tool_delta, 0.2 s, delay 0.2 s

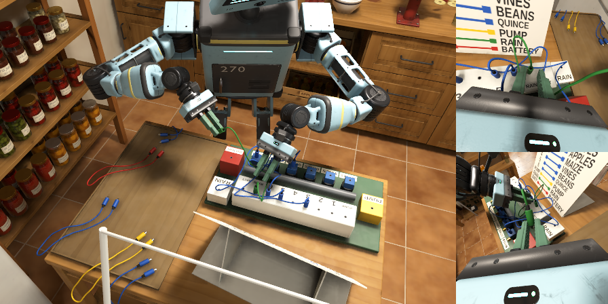R -27 795 831, 63 51 -58, -68 -1 -73, 13. L 110 879 720, -48 64 -60, -79 -1 62, 23. Base. Camera 1023, 1 73 68, 100 -1 0

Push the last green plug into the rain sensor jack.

R500500500500500500487 L552518439495500500511 B500500500
